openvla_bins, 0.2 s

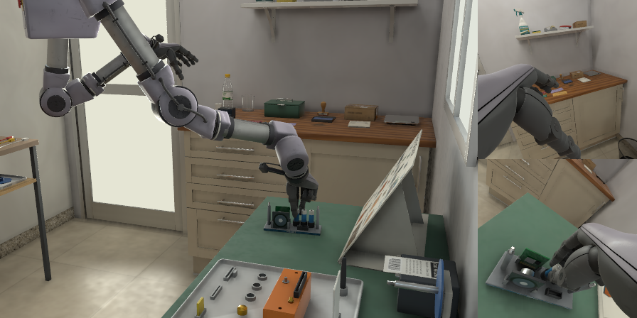R 162 148 1370, 0 96 28, 40 -26 88, 6, tips 15 37 124, 21 58 125, 5 58 125, -12 43 56, -28 40 51. L -183 -323 1718, 62 71 34, -31 62 -72, 96, tips 15 13 123, 26 -106 124, 5 -107 125, -16 -106 122, -40 -102 103. Base. Camera 550, -1 -97 -26

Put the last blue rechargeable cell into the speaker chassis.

128 128 128 128 128 128 0 127 119 131 128 133 130 128 133 130 128 128 128 128 128 128 128 128 128 128 128 128 255 128 128 128 128 128 128 128 128 128 128 128 128 128 128 128 128 128 128
